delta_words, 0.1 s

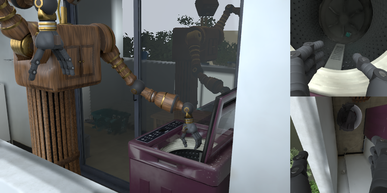R -329 147 973, 0 100 0, 60 0 80, 126, tips 0 -75 145, 23 74 147, 0 74 147, -23 74 147. L 287 697 1616, 12 99 -10, -80 15 58, 59, tips 0 39 145, 23 -38 147, 0 -38 147, -23 -38 147. Camera 1515, 0 23 97, 100 0 0

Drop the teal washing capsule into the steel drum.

R right 0 L right 5 up 41 near 14 tipleft 4 open 32t500517500i500484500m500484500r500485500
